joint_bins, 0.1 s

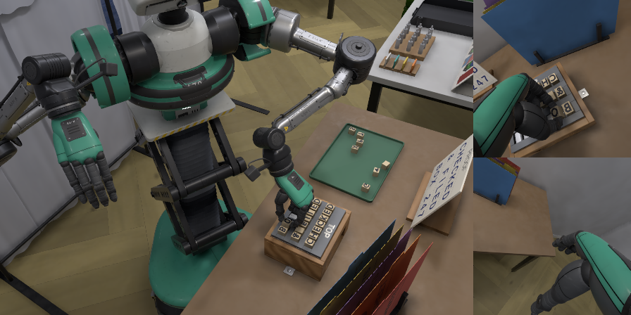R joints 24 70 23 139 80 -106 41, 352 -302 365, 0 0 -100, 100 0 0, 96, tips 15 -12 123, 21 106 124, 4 106 125, -13 107 122, -28 104 102. L joints 85 38 -96 116 45 -85 115, 465 66 107, -3 -20 -98, -87 -48 12, 7, tips 15 -31 124, 16 -61 125, 7 -45 63, -10 -43 56, -22 -42 51. Torso joints 270. Base. Camera 983 -316 954, -64 31 -70, 48 88 -5

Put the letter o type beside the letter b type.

128 128 128 128 128 128 128 255 128 128 128 128 128 128 128 128 128 128 128 128 128 128 128 128 128 127 128 126 128 129 0 128 128 128 128 128 128 128 128 128 128 128 128 128 128 128 128 128 128 128
